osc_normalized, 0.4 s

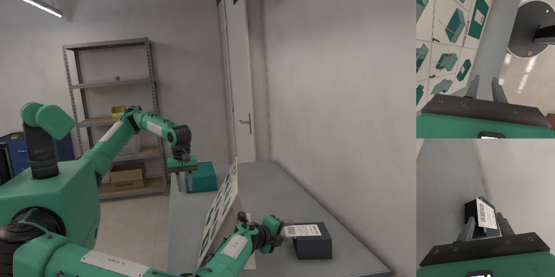R 769 38 91, 78 57 -27, 37 -7 93, 52. L 446 263 201, 0 0 -100, -100 0 0, 29. Base. Camera 464 -973 647, 7 98 -21, 99 -9 -9

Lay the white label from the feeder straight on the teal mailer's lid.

[0.014, 0.009, -0.004, 0.000, 0.000, 0.000, 0.06, 0.000, 0.000, 0.000, 0.000, 0.000, 0.000, 0.47, 0.000, 0.000, 0.000]
